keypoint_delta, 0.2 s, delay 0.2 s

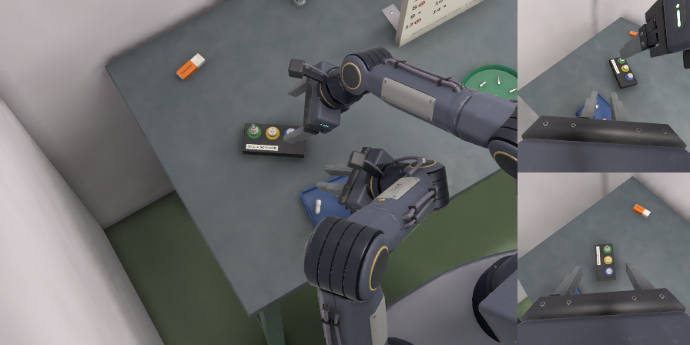R -12 1427 641, -55 84 5, 9 0 100, 82. L 48 1454 527, -67 67 32, 43 0 90, 24. Camera 1567, -5 94 35, 100 5 0

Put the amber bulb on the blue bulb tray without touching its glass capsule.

done
